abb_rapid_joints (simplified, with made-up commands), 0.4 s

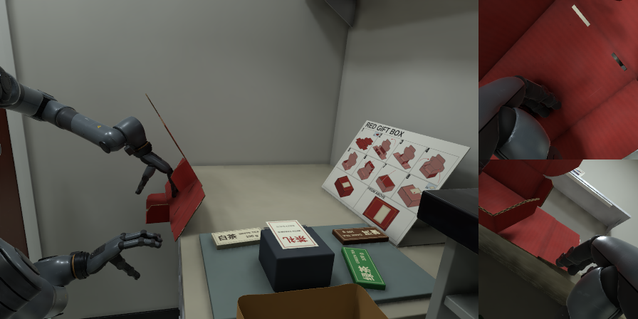R joints 34 15 -107 74 -59 -101 128, 436 49 791, 88 1 -47, 47 -1 88, 96, tips 17 -13 122, 29 105 124, 6 107 125, -18 107 121. L joints 6 76 -32 129 38 -61 56, 480 291 876, -13 1 -99, -99 -1 13, 96, tips 17 13 122, 29 -101 124, 6 -104 125, -18 -107 121. Torso joints 670. Base. Camera 437 -697 1275, 30 91 -27, 95 -30 5
T_ROB_R: MoveAbsJ [34.4,15.2,-107.0,73.6,-58.9,-100.7,128.4], v10, fine, tool0;
T_ROB_R: g_MoveTo 96.0;
T_ROB_R: Set_thumb [16.9,-13.0,121.8];
T_ROB_R: Set_index [28.9,104.8,123.9];
T_ROB_R: Set_middle [5.6,107.1,124.7];
T_ROB_R: Set_ring [-18.0,106.9,120.8];
T_ROB_L: MoveAbsJ [5.8,76.0,-31.6,128.5,37.7,-61.3,56.1], v10, fine, tool0;
T_ROB_L: g_MoveTo 96.0;
T_ROB_L: Set_thumb [16.9,12.8,121.9];
T_ROB_L: Set_index [28.6,-101.2,124.3];
T_ROB_L: Set_middle [5.6,-103.8,125.2];
T_ROB_L: Set_ring [-18.0,-107.2,120.8];
Set_torso [670.1];
Set_base [0.0,0.0,0.0];

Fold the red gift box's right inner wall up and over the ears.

T_ROB_R: MoveAbsJ [34.5,15.0,-106.9,73.0,-58.6,-100.2,128.5], v10, fine, tool0;
T_ROB_R: Set_thumb [16.8,-12.7,121.9];
T_ROB_R: Set_index [29.0,106.5,123.6];
T_ROB_R: Set_middle [5.6,107.4,124.7];
T_ROB_R: Set_ring [-17.5,107.6,120.9];
T_ROB_L: MoveAbsJ [9.2,75.5,-32.7,124.8,43.1,-59.7,49.3], v40, fine, tool0;
T_ROB_L: Set_thumb [17.0,12.8,122.0];
T_ROB_L: Set_index [29.4,-106.9,123.4];
T_ROB_L: Set_middle [5.6,-114.4,123.5];
T_ROB_L: Set_ring [-18.1,-107.3,120.7];
